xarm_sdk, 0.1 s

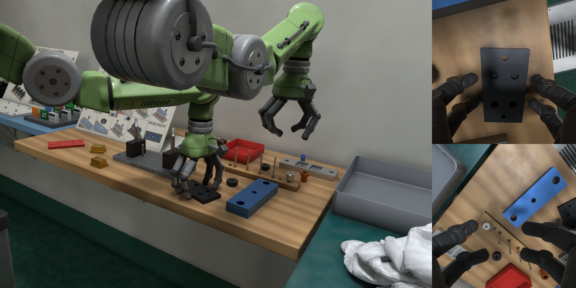R 551 -218 165, 0 0 -100, -71 71 0, 52, tips 18 -40 141, 18 28 131, -18 28 131, -18 -27 131. L 431 -44 15, 0 0 -100, -96 28 0, 69, tips 19 43 147, 18 -42 147, -18 -43 146, -18 43 146. Base. Camera -211 -455 388, 82 47 -32, 51 -86 7
right.set_servo_cartesian([550.5, -217.5, 164.5, 179.9, 0.0, -135.0])
right.set_gripper_position(350)
right.move_thumb(18.4, -39.5, 141.4)
right.move_index(18.4, 28.4, 131.3)
right.move_middle(-18.4, 27.7, 131.4)
right.move_ring(-18.4, -27.3, 131.3)
left.set_servo_cartesian([430.7, -43.7, 14.6, -179.9, -0.1, -106.0])
left.set_gripper_position(466)
left.move_thumb(18.6, 42.7, 146.7)
left.move_index(18.4, -42.4, 146.5)
left.move_middle(-18.4, -42.5, 146.5)
left.move_ring(-18.4, 43.0, 146.3)
base.move(0.0, 0.0, 0.0)

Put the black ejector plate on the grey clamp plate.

right.set_servo_cartesian([550.7, -217.5, 164.5, 179.9, 0.0, -135.0])
right.set_gripper_position(219)
right.move_thumb(18.4, -28.0, 130.4)
right.move_index(18.4, 16.9, 130.4)
right.move_middle(-18.4, 16.2, 130.4)
right.move_ring(-18.4, -16.3, 130.4)
left.set_servo_cartesian([430.6, -42.8, 13.2, -179.9, -0.2, -106.0])
left.set_gripper_position(461)
left.move_thumb(18.6, 39.7, 146.7)
left.move_index(18.4, -39.9, 146.5)
left.move_middle(-18.4, -40.0, 146.5)
left.move_ring(-18.4, 39.9, 146.4)
base.move(0.1, 0.1, 0.0)
